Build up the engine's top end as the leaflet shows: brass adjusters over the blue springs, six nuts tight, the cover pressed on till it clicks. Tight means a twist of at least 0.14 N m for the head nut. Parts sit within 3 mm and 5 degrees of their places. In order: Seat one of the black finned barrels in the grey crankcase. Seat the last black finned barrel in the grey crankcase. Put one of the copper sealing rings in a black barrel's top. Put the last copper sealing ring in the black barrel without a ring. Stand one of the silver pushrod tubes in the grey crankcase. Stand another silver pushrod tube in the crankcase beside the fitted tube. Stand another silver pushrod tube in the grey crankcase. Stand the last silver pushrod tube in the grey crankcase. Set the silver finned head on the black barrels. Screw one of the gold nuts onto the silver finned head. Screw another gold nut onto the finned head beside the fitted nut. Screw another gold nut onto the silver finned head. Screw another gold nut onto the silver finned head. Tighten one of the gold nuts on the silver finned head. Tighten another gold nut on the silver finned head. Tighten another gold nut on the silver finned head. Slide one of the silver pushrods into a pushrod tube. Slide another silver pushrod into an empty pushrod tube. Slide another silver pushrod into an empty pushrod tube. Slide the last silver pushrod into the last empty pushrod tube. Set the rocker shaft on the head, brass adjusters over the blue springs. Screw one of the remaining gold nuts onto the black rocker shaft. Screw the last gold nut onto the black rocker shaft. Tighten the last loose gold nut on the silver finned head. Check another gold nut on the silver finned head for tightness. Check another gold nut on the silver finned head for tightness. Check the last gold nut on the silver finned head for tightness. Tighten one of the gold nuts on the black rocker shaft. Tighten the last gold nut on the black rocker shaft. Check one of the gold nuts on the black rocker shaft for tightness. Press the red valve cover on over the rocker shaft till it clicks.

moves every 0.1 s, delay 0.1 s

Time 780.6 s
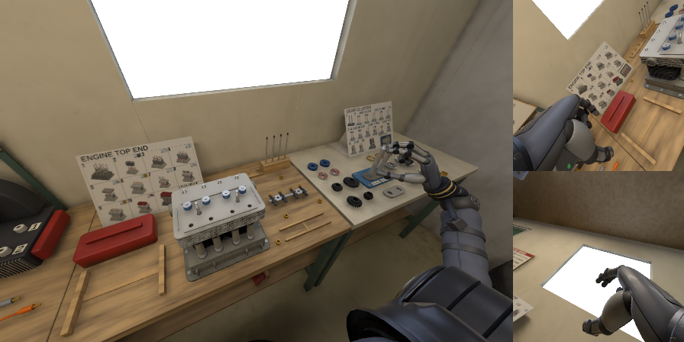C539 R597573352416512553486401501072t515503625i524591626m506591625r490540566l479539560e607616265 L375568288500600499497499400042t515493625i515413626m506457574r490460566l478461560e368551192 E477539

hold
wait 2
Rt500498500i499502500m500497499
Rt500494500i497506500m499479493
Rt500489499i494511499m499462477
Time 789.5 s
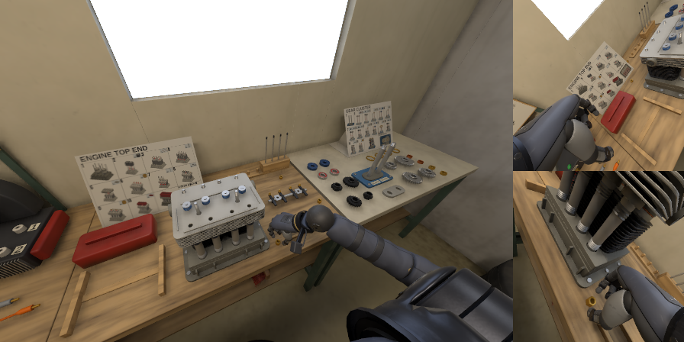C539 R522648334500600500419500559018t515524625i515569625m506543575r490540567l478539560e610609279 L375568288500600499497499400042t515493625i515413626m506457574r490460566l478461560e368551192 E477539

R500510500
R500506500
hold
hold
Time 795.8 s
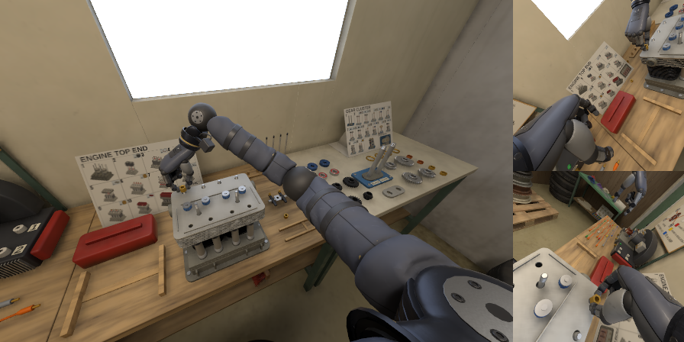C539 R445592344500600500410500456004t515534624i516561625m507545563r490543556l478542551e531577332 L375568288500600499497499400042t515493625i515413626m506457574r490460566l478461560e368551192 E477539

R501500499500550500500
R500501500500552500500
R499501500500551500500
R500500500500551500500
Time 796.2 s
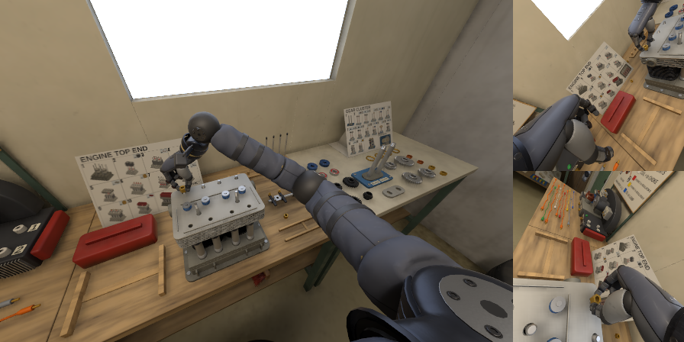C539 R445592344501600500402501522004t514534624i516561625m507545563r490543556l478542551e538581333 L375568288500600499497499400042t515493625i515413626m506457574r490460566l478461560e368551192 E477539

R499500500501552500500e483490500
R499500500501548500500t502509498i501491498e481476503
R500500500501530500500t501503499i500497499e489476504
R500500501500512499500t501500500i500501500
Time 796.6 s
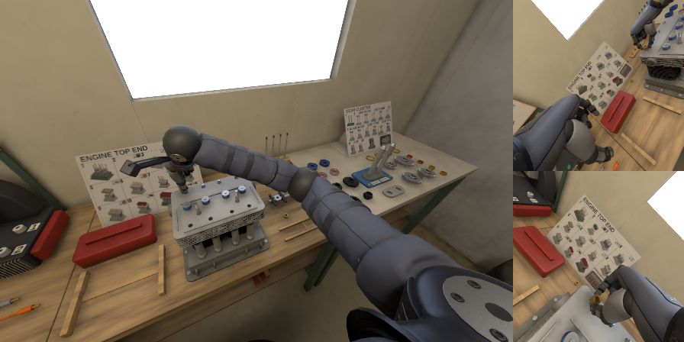C539 R445592344500600500443500582004t514533624i516561625m507545563r490543556l478542551e533576333 L375568288500600499497499400042t515493625i515413626m506457574r490460566l478461560e368551192 E477539

Rt501498500i500503500
R500500500500500500500
R500500500
Ri500499500
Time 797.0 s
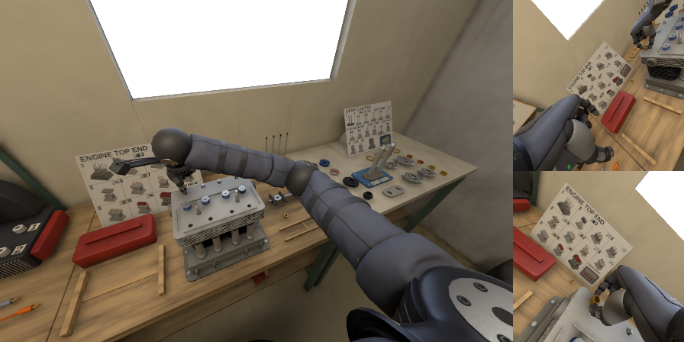C539 R445592344500600500452500587008t514531625i516563625m507545563r490543556l478542551e531573333 L375568288500600499497499400042t515493625i515413626m506457574r490460566l478461560e368551192 E477539

hold
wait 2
R501501501499500500500e503494502
R504501508499498500500e511489505
R505500513500497500500e512493504
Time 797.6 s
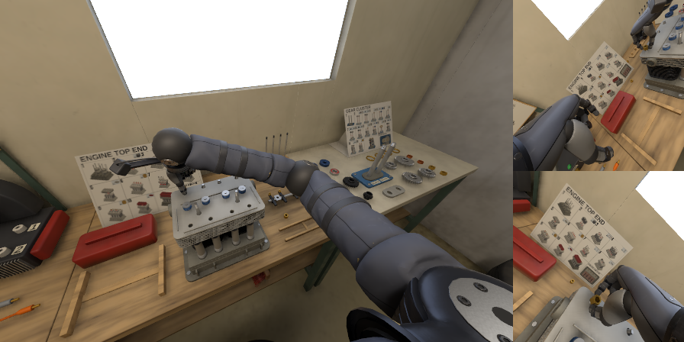C539 R445592345500600500451500587008t514531625i516562625m507545563r490543556l478542551e532572334 L375568289500600499497499400042t515493625i515413626m506457574r490460566l478461560e368551192 E477539

R494500504500496500500e497496500
R482500491500496500500e486498497
R488500482500496501500t502505499e491500498
R502500481500496501500t504508498
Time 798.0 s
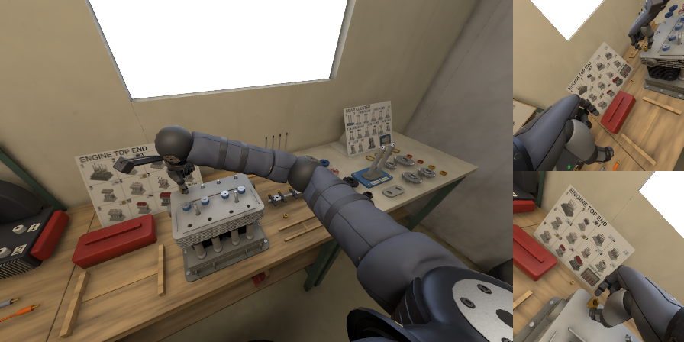C539 R442592346501600500447501585014t511525625i516562625m507545563r490543556l478542551e531570334 L375567288500600499497499400042t515493625i515413626m506457574r490460566l478461560e367551192 E477539

R517500495500496500500t502504499m500500502r500499501l500499501
R523500511500496500500t501499500i500501500r500500503l500500503
R513500521500497499500m500499507r500498505l500499503
R498500518499496500500i499494499m500499505l500500503
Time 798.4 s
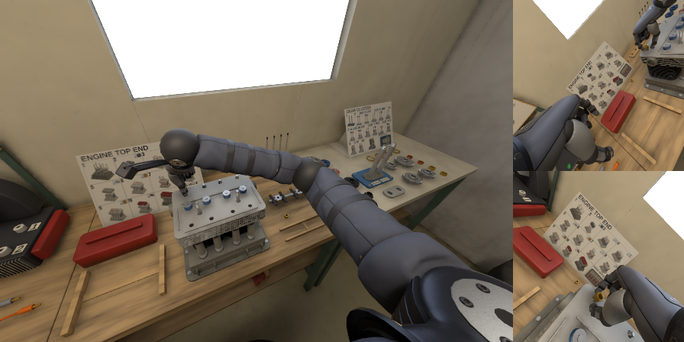C539 R447592344500600500442500581010t515532624i516568626m507545564r490543557l478541552e538571335 L375568289500600499497499400042t515493625i515413626m506457574r490460566l478461560e368551192 E477539

R482499503500496500500t500499500i500498499m500499505r500498503
R477500487500496500500m500499503r500499503l500500502
R489500479500496500500i500501500m500500502r500499503
R505500481500496500500t507505500m500500502r500500502l500500502 L499500499
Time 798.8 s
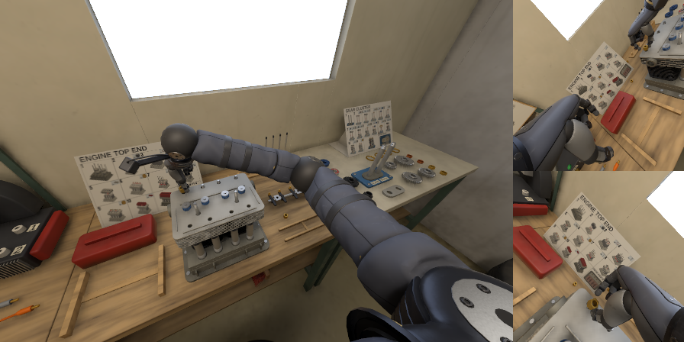C539 R442592345501600499437501578013t509525624i516563625m507543571r490540562l478541556e534571334 L375568288500600499497499400042t515493625i515413626m506457574r490460566l478461560e368551192 E477539

R518501498500496500500t503503500r500500502
R521500514500496501500t501501500m499500502l501500501
R510500521500497500500l501498502
R495500517500497500500t499500500i499495499
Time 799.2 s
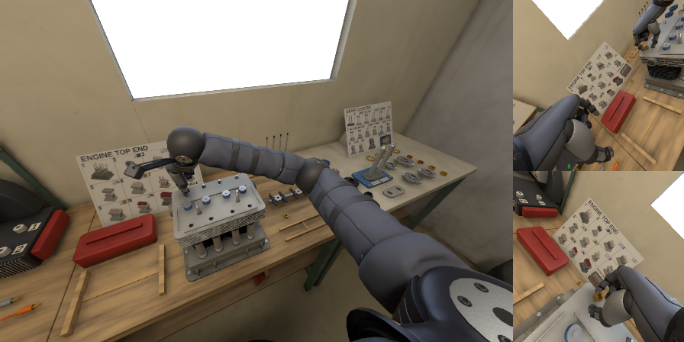C539 R447592344500600500432500574011t516530624i515569626m506543573r490540565l478541557e540572335 L375568288500600499497499400042t515493625i515413626m506457574r490460566l478461560e368551192 E477539

R482500501500496500500i500498500m500501501l500499501 L500500500
R480500485500496500500r500500501
R492500479500496500500t503501500
R507500483500496500500t507506500
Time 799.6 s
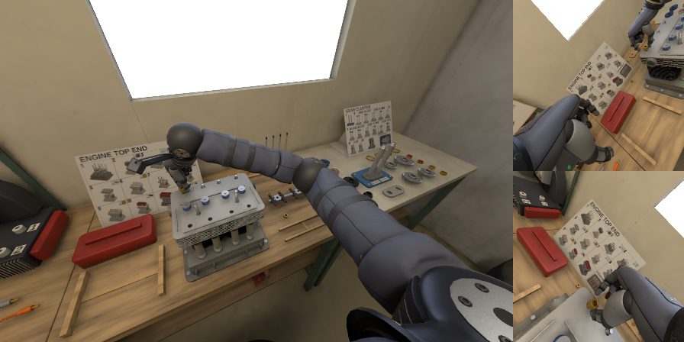C539 R442592345500600499428501570014t509525625i515564626m506543574r490540566l478539559e536572335 L375568288500600499497499400042t515493625i515413626m506457574r490460566l478461560e368551192 E477539

R518500500500496500500t503503500l501500500 L500500499
R520500515500496500500t501501500
R508500522500497500500t499500500 L502499501
R493501517500497500500
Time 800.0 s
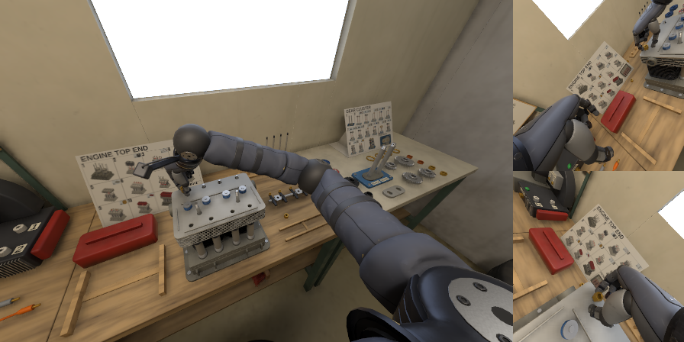C539 R447592344500600500424500565011t516530625i515569626m506544574r490540566l479539559e541573336 L375568288500600499497499400042t515493625i515413626m506457574r490460566l478461560e368551192 E477539

R482500499500496500500
R481500482500496500500
R495500478500496500500
R509500483500496500500t508505499
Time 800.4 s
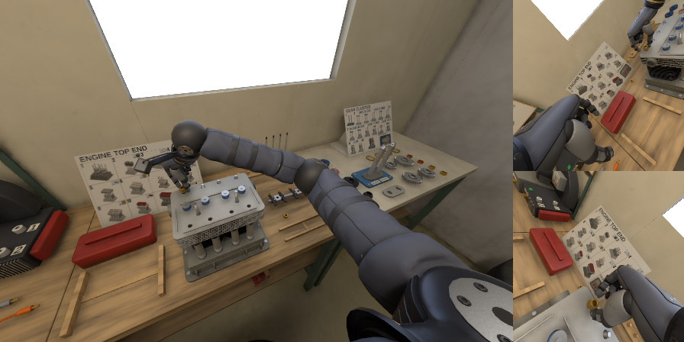C539 R442592345501600500421501561014t509525625i515564626m506544574r490540566l479539559e537573335 L375568288500600499497499400042t515493625i515413626m506457574r490460566l478461560e368551192 E477539

R518500502500496500500t503503499 L500500499
R517500518500496500500
R505500523500497500500t499500500 L501500501
R492500516500497500500
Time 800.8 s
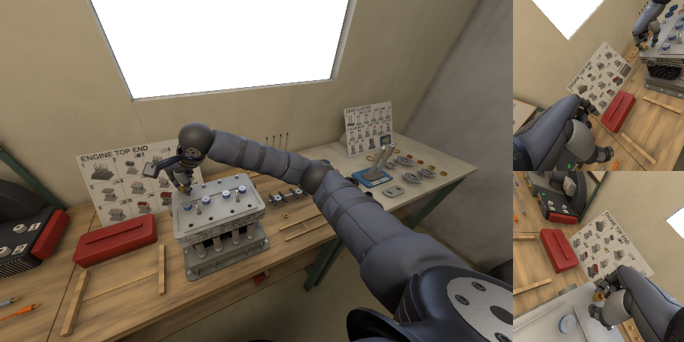C539 R447592344500600500417500556011t516530624i515569626m506544574r490540566l479539559e542574336 L375568288500600500497500400042t515493625i515413626m506457574r490460566l478461560e368551192 E477539

R483499497500496500500
R484500481500496500500
R497500477500496500500
R511500484500496501500t506505500 L500500500
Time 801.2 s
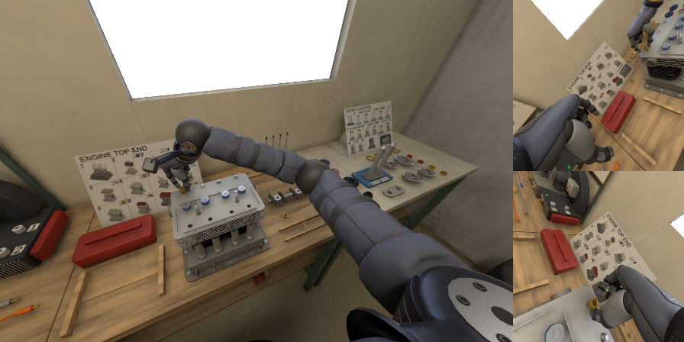C539 R443592345501600500414501551014t510525625i515564626m506544574r490540566l479539559e538573335 L375568288500600499497499400042t515493625i515413626m506457574r490460566l478461560e368551192 E477539

R517500504500496501500 L500500500
R515500520500496500500
R502501524500497499500
R490501515500497500500 L501499501
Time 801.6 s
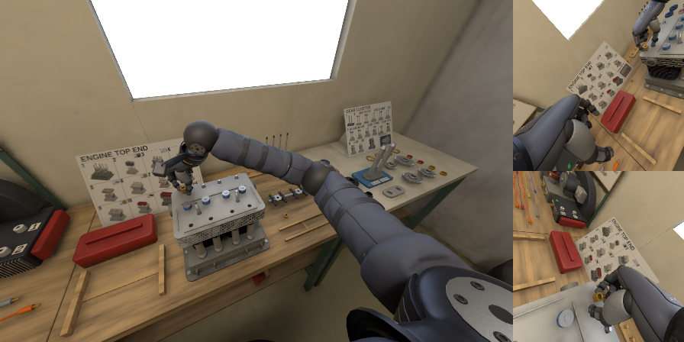C539 R447592344500600500411500545011t515530625i516569626m506544574r490540566l479539559e544575336 L375568288500600499497499400042t515493625i515413626m506457574r490460566l478461560e368551192 E477539

R483499494500496500500
R487499479500496500500
R500499477500496500500t502501500 L500500499
R513500486500496500500t505505499
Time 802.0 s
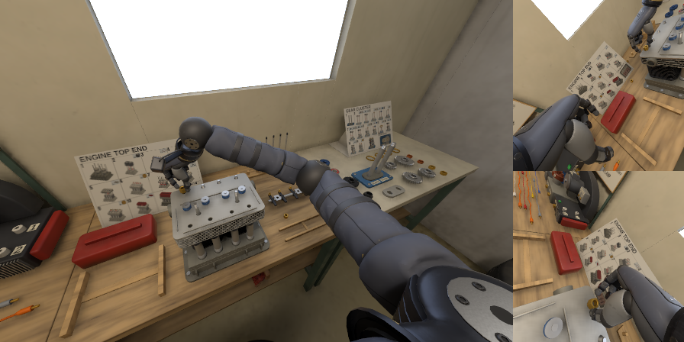C539 R442592344500600500409500541014t511525625i515564626m506544574r490540566l479539559e539574335 L375568288500600499497499400042t515493625i515413626m506457574r490460566l478461560e368551192 E477539

R517500507500496500500 L500500499
R512501522500496500500
R499501523500497500500
R488501513499497500500 L501500502
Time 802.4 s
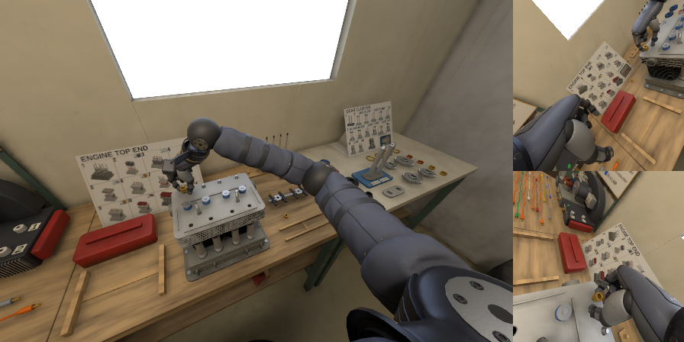C539 R447592345500600500406500535011t515530624i515569626m506544574r490540566l479539559e544575336 L375568288500600500497500400042t515493625i515413626m506457574r490460566l478461560e368551192 E477539

R484499493500496500500e487494500
R489499478501496500500
R503499477500496500500t502501500
R514500487500496500500t505505500
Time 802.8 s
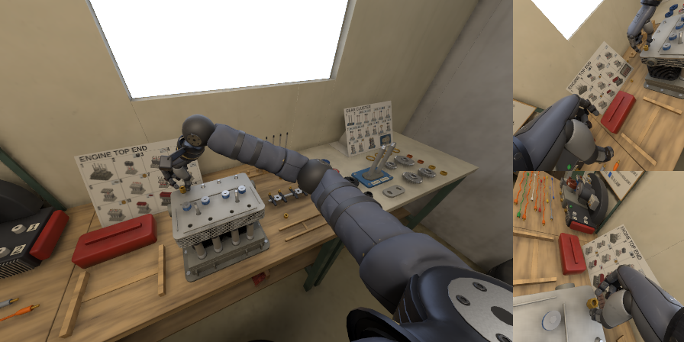C539 R443592344501600500404500530014t511525625i515564626m506544574r490540566l479539559e540573335 L375568288500600499497499400042t515493625i515413626m506457574r490460566l478461560e368551192 E477539

R516500508500496500500 L500500499
R510500522499496500500t500501500
R497501523500497500500
R487501514500497500500 L501500502
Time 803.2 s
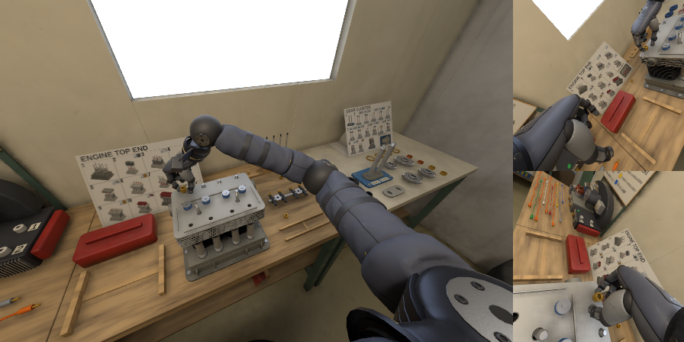C539 R447592345500600500403500523012t515530625i515569626m506544574r490540566l479539559e544574336 L375567288500600500497500400042t515493625i515413626m506457574r490460566l478461560e368551192 E477539

R488500504
R495499500
hold
hold
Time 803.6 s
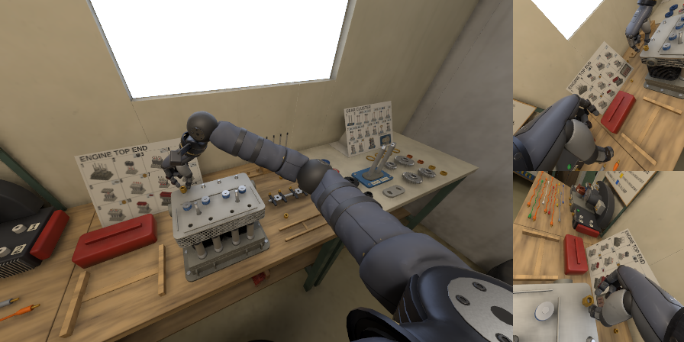C539 R443592348501600500402501520009t515530624i515564626m506544574r490540566l479539559e540573335 L375568288500600499497499400042t515493625i515413626m506457574r490460566l478461560e368551192 E477539

R498500487500498500500
R496500476500497500500
R505500478500496500500
R514500489500496500500t506504500 L499500498
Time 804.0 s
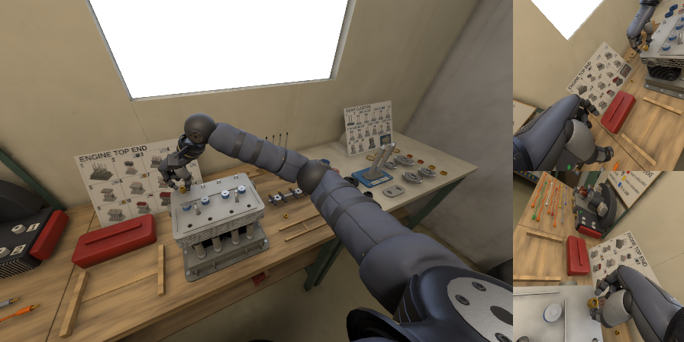C539 R443592344501600500402501518013t510526625i515564626m506544574r490540566l479539559e540574335 L375567288500600499497499400042t515493625i515413626m506457574r490460566l478461560e368551192 E477539

R515500509500496500500
R508500523499496500500t500501500
R495501523499497500500 L501500502
R485501510500497500500t499500500
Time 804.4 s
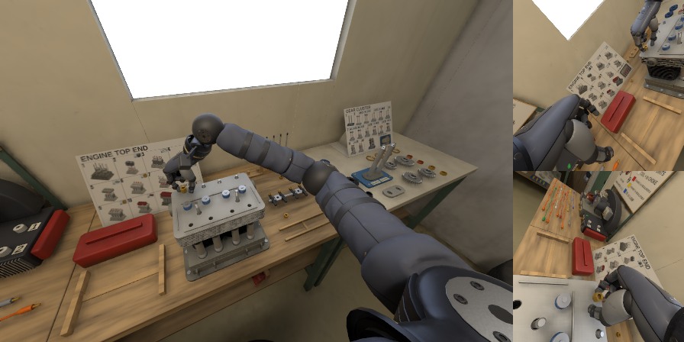C539 R447592345500600500401500512012t516530625i515569626m506544574r490540566l479539559e544575336 L375567288500600500497500400042t515493625i515413626m506457574r490460566l478461560e368551192 E477539

R485500489500496500500
R494499476501496500500
R508499479500496500500
R517499491500496500500t506506499
